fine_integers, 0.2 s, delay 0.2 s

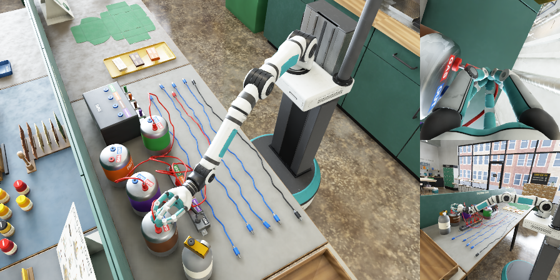R 934 391 235, 92 40 1, 18 -43 88, 10, tips 0 -11 147, 3 -1 144, 9 9 147, -10 11 147, -14 -1 146. Base. Camera 1008 910 1285, -30 -56 -78, -88 47 0
93403,39096,23538,14171,13159,18413,992,0,-1123,14685,349,-65,14373,870,937,14745,-966,1130,14740,-1402,-61,14563,0,0,0

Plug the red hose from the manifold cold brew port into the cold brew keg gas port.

93511,39154,22840,14272,13251,18313,0,0,-553,14391,298,-153,14356,272,417,14339,-362,498,14321,-872,-299,14352,-11,-4,-2
